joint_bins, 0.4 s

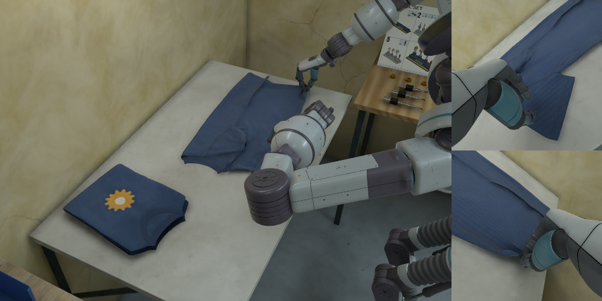R joints -13 116 5 109 49 -18 67, 668 -495 839, 1 0 -100, 100 6 1, 0, tips 21 48 154, 25 66 155, 6 64 154. L joints 107 37 -97 129 36 -83 88, 586 -13 866, 0 0 -100, -99 17 0, 28, tips 21 -34 153, 30 -83 155, 6 -83 155. Torso joints 420. Base. Camera 211 1228 1989, 34 -67 -66, -90 -44 -1

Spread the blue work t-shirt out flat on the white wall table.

116 138 136 118 134 134 130 1 128 128 128 128 128 128 128 128 128 128 128 128 128 128 128 128 61 128 128 128 128 128 128 128 128 128 128 110 128 128
